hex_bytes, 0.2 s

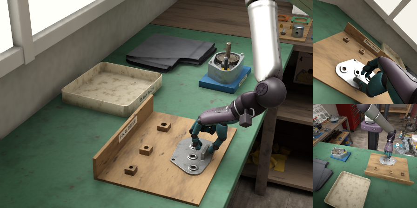R 140 726 1112, -16 99 6, -92 -17 36, 18, tips 16 32 123, 23 64 124, 6 65 124, -10 40 65, -21 39 59. Camera 770, 1 47 88, 100 -1 0

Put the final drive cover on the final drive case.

80A7F5838800800800C447ED77F81F80A84081380482E80E8008008337FC80081D
